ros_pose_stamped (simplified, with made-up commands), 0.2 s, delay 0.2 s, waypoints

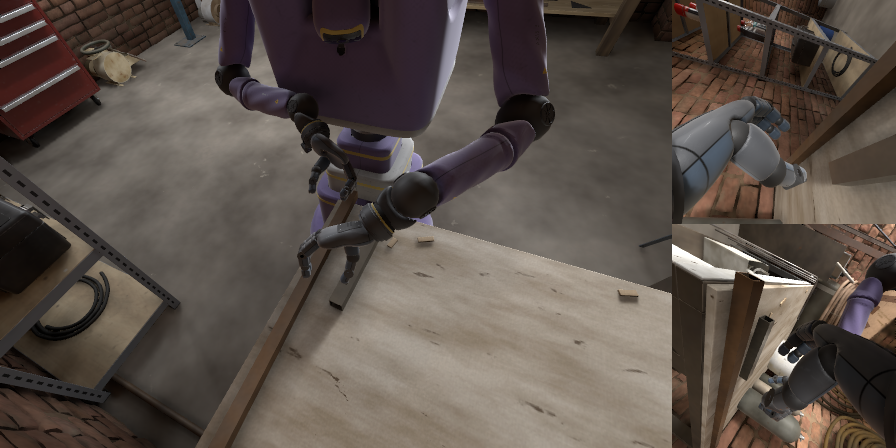R 417 62 98, 93 15 -34, -20 97 -11, 53, tips 16 6 106, 26 74 107, 7 74 107. L 599 145 102, 60 -8 -80, -26 92 -28, 53, tips 17 -6 106, 26 -74 107, 7 -74 107. Camera 810 309 587, -52 -32 -80, -41 91 -9
right_pose: {position: {x: 0.4169, y: 0.0623, z: 0.0984}, orientation: {x: -0.113, y: 0.812, z: 0.015, w: 0.572}}
right_gripper: {position: 0.0531}
right_thumb: {thumb_x: 0.0162, thumb_y: 0.0057, thumb_z: 0.1061}
right_index: {index_x: 0.0263, index_y: 0.0744, index_z: 0.1065}
right_middle: {middle_x: 0.0072, middle_y: 0.0744, middle_z: 0.1065}
left_pose: {position: {x: 0.5993, y: 0.1451, z: 0.1022}, orientation: {x: -0.171, y: 0.933, z: -0.097, w: 0.301}}
left_gripper: {position: 0.0526}
left_thumb: {thumb_x: 0.0169, thumb_y: -0.0062, thumb_z: 0.1057}
left_index: {index_x: 0.0263, index_y: -0.0744, index_z: 0.1066}
left_middle: {middle_x: 0.0072, middle_y: -0.0744, middle_z: 0.1066}

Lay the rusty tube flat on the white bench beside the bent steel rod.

right_pose: {position: {x: 0.4061, y: 0.0722, z: 0.0834}, orientation: {x: -0.062, y: 0.874, z: 0.012, w: 0.482}}
right_gripper: {position: 0.0533}
right_thumb: {thumb_x: 0.0163, thumb_y: 0.0055, thumb_z: 0.1061}
right_index: {index_x: 0.0263, index_y: 0.0746, index_z: 0.1066}
right_middle: {middle_x: 0.0072, middle_y: 0.0746, middle_z: 0.1066}
left_pose: {position: {x: 0.6266, y: 0.1207, z: 0.0872}, orientation: {x: -0.089, y: 0.936, z: -0.042, w: 0.337}}
left_gripper: {position: 0.0530}
left_thumb: {thumb_x: 0.0169, thumb_y: -0.0061, thumb_z: 0.1059}
left_index: {index_x: 0.0263, index_y: -0.0746, index_z: 0.1066}
left_middle: {middle_x: 0.0072, middle_y: -0.0746, middle_z: 0.1066}
